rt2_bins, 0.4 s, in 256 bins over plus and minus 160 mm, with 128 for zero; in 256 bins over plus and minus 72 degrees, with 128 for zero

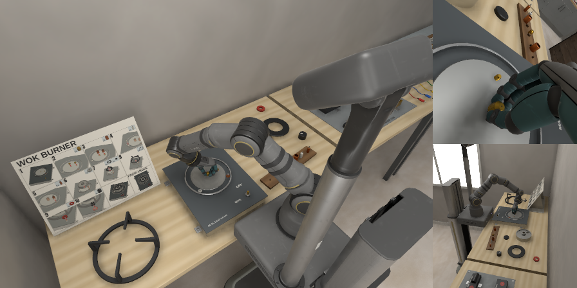R 419 137 63, 0 0 -100, -37 -93 0, 5, tips 15 30 105, 20 50 105, 6 46 104. Base. Camera -192 494 938, 59 -39 -71, -55 -83 -1

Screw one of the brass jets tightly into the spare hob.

0 129 129 128 127 129 51 255 128 128 128 128 128 128 128 129 129 128 128 128
